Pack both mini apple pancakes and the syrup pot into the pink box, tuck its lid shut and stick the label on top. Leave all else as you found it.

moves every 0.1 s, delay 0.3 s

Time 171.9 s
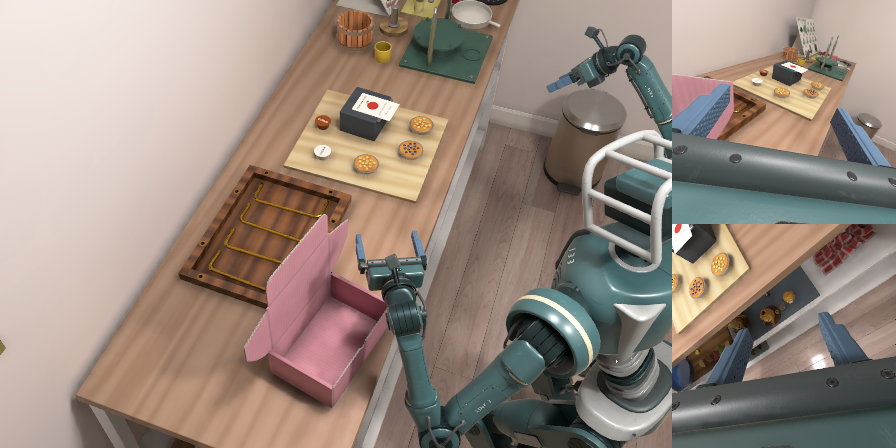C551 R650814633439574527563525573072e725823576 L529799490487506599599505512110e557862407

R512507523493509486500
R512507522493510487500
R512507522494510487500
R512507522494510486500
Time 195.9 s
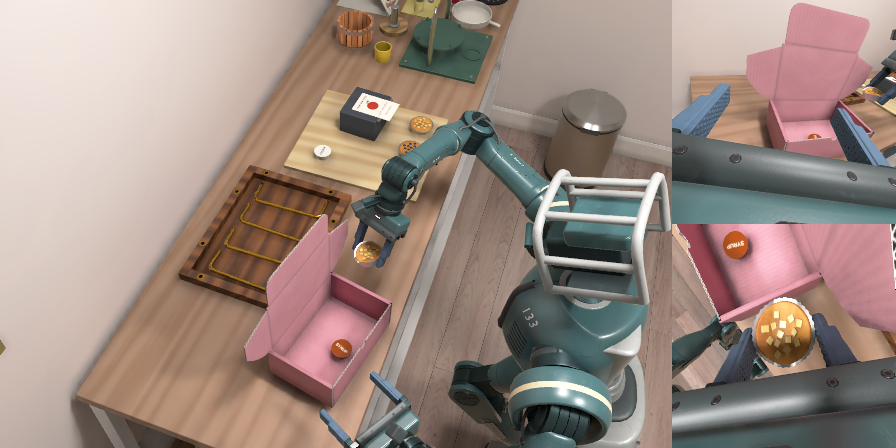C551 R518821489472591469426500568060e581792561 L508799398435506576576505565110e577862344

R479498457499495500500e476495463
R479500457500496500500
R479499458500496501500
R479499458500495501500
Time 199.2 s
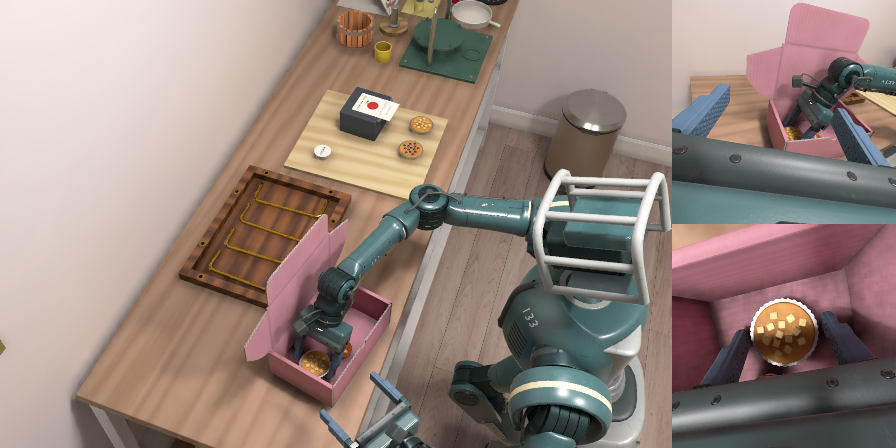C551 R490854440478591464415500553083e554806515 L508799398435506576576505565110e577862344

R500479500
R500466500
R500457500
R501452501
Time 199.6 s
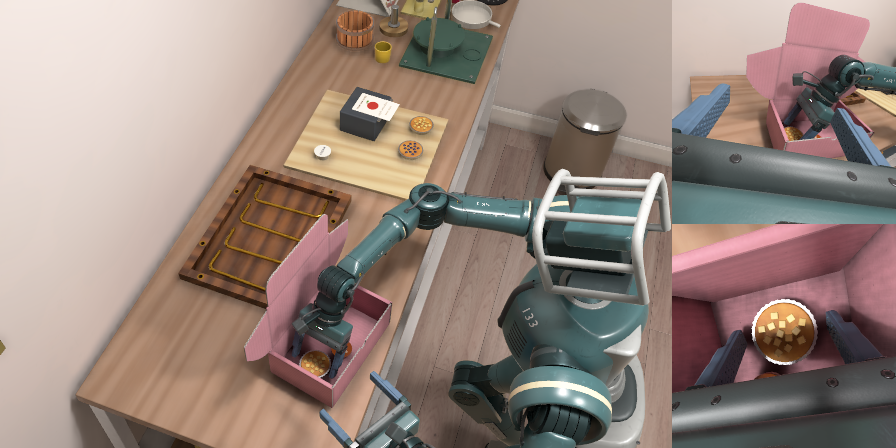C551 R490851440478591464415500553087e554805515 L508799398435506576576505565110e577862344

R503451502500501500500
R507451505500502499500
R513453509501502499500
R517454513501503499500
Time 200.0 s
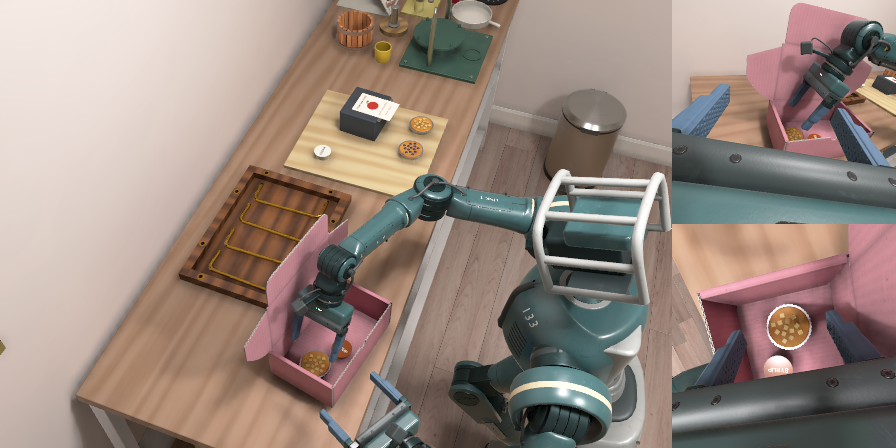C551 R490832441477591464415500553087e554796514 L508799398435506576576505565110e577862344

R522455515501505499500
R524458518501505499500
R525460521501505498500
R524464527501505498500
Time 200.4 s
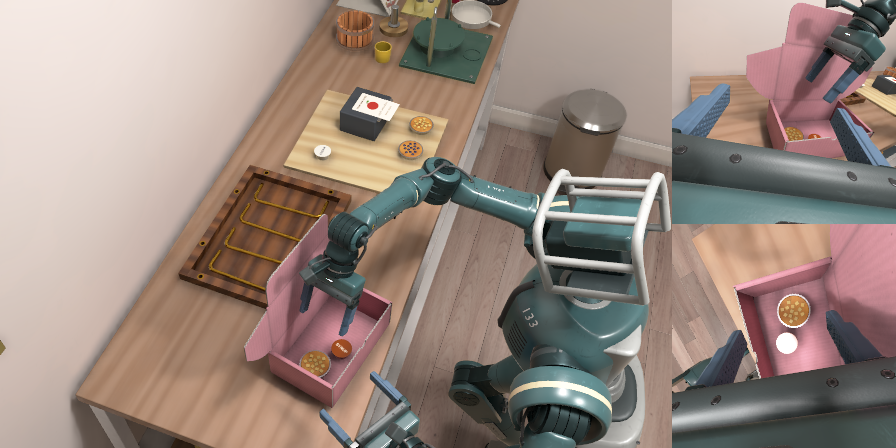C551 R496811445477591466418500557087e557785516 L508799398435506576576505565110e577862344

R524473535501506498500
R524483543501506498500
R521492548502505498500
R519498549502504498500
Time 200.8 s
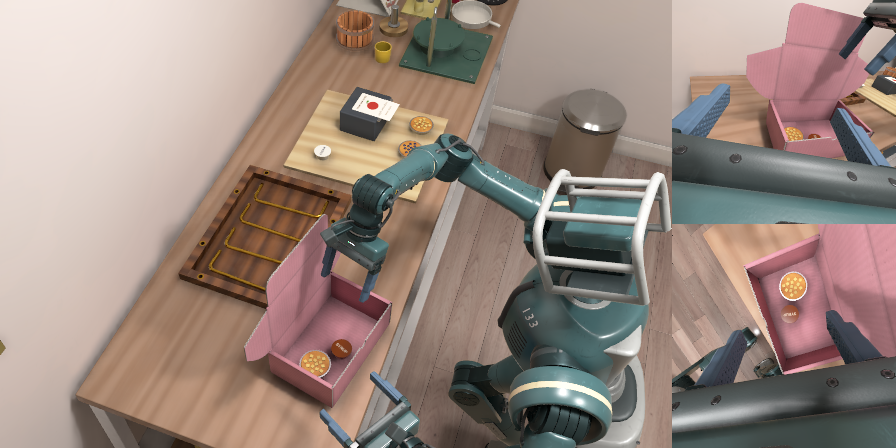C551 R507795455476592469423501564087e562776524 L508799398435506576576505565110e577862344

R519500550501505498500
R520501550501505498500
R519501549501505498500e526505533
R519501549501505498500e528505531
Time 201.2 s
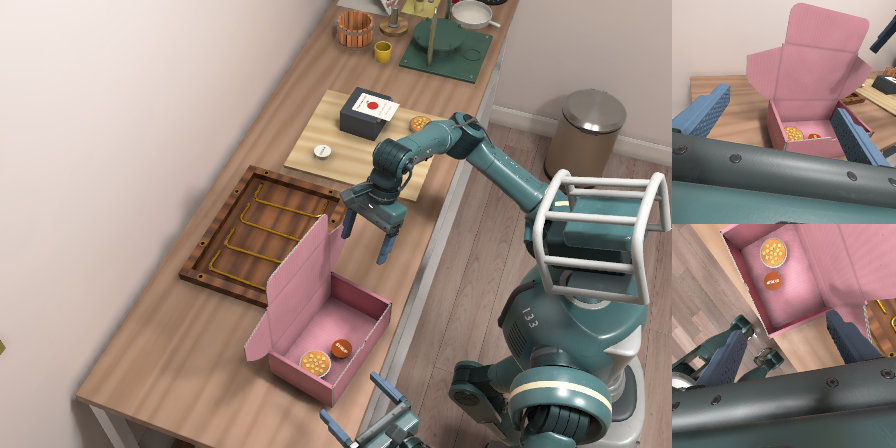C551 R516791476476593473428502570087e571775541 L508799398435506576576505565110e577862344

R519501549502505498500e528507528
R519501550502505498500e528509526
R519500550501505498500e529509524
R519500549501504498500
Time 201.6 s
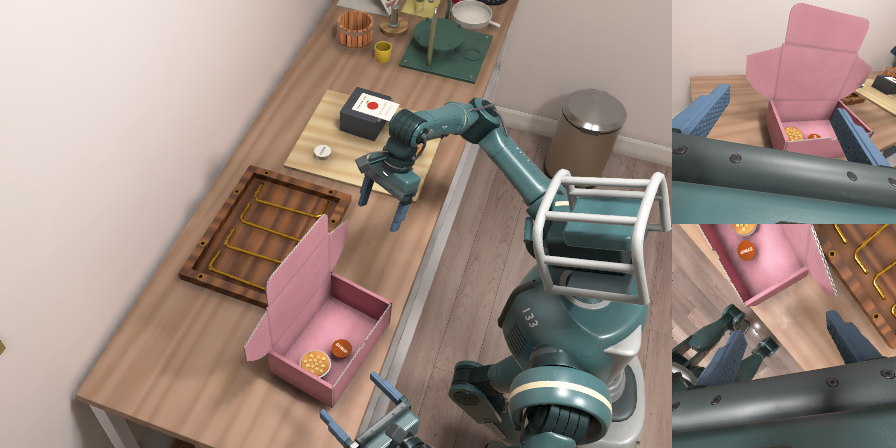C551 R525792498476594476434503575087e582778556 L508799398435506576576505565110e577862344

R519501549501504499500
R519501549501505499500
R519500550502505498500
R518500550502505498500e530502511
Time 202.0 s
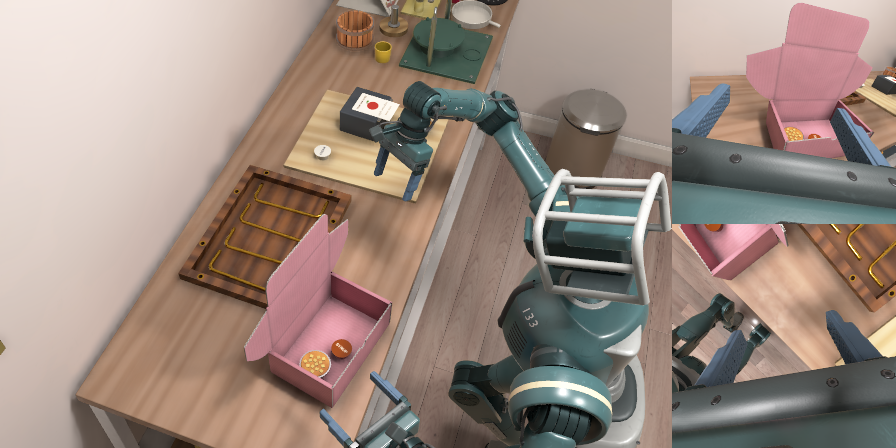C551 R533792520477595479440503580087e595782567 L508799398435506576576505565110e577862344

R518500549501505498500e531502510
R519500549501505499500e524505508
R519501549502505498500e522508507
R519500550501505498500e522503505
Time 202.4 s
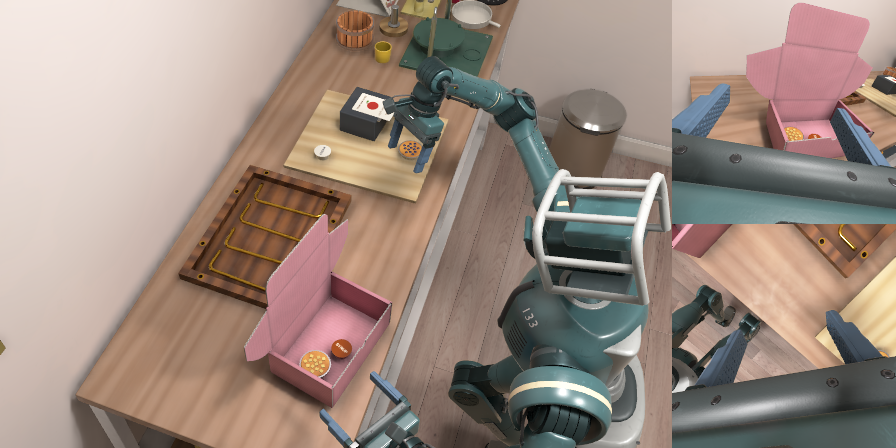C551 R541792542477596482446503584087e608785573 L508800398435506576576505565110e577862344

R519500549501505499500e524497503
R519501549501505499500e524494501
R518500550502505499500e522491499
R518501549502505498500e517491498
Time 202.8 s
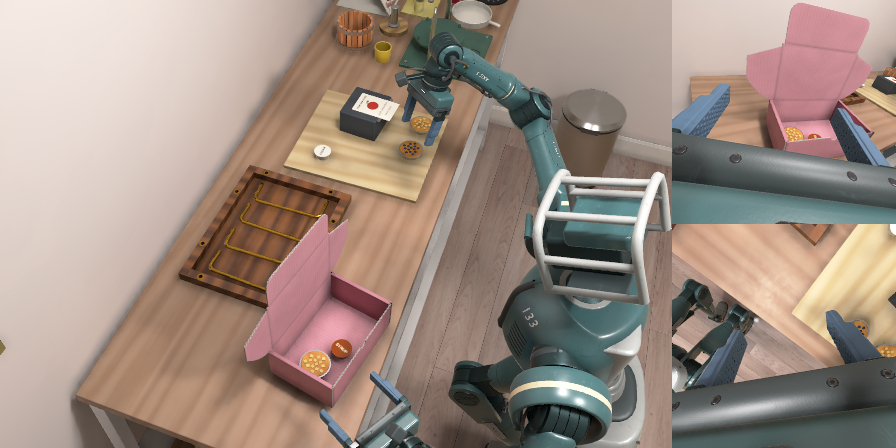C551 R550792564478596485452503588087e618787577 L508799398435506576576505565110e577862344

R518502549501505498500e512492498
R516506550501505498500e507495498
R513512549502506499500
R508521545502506499500
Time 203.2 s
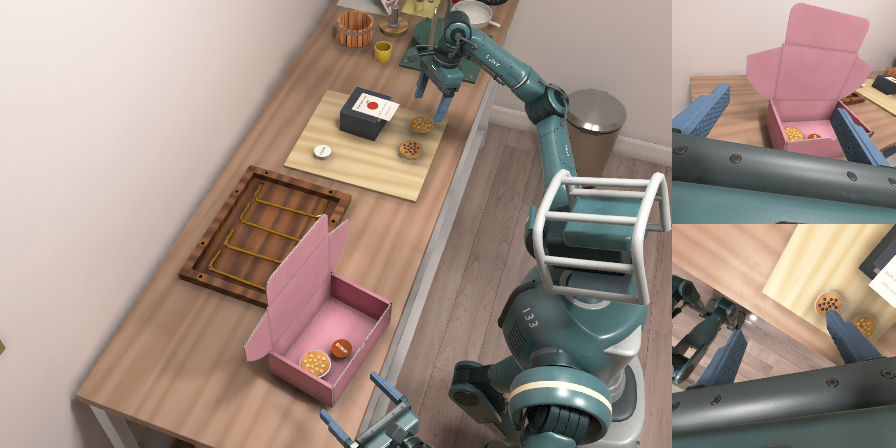C551 R558792586479597488459502591087e628784577 L508799398435506576576505565110e577862344

R504531542502506498500
R499538539502505498500
R496541535502505499500
R495541532501505499500
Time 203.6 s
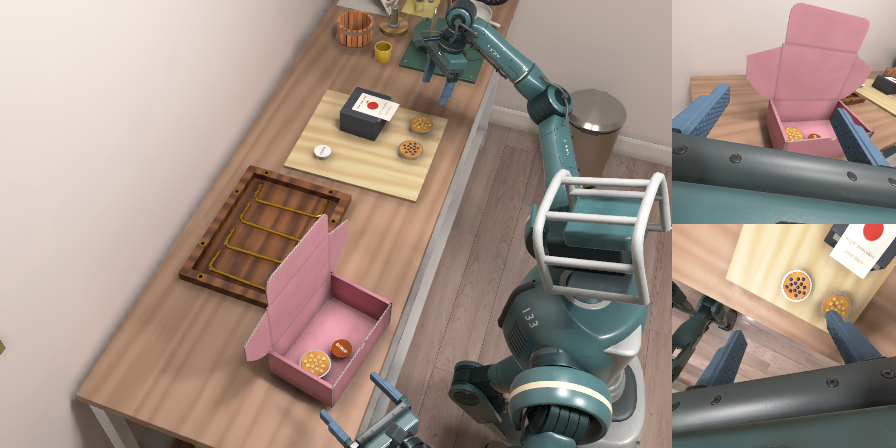C551 R564799607480598491467502594087e629784577 L508799398435506576576505565110e577862344

R496542530501505499500
R496543524501504499500
R497543517501503499500
R499539509
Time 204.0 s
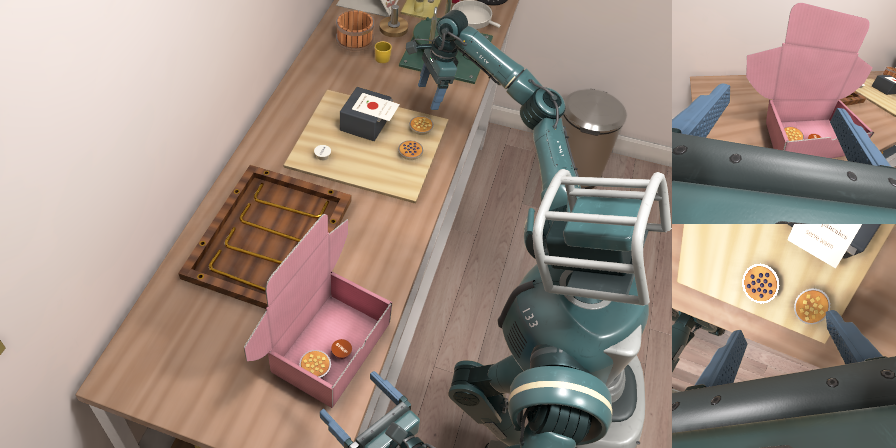C551 R563817622482598494474501597087e626788578 L508799398435506576576505565110e577862344

R500532503
R500520500
R499508500
hold
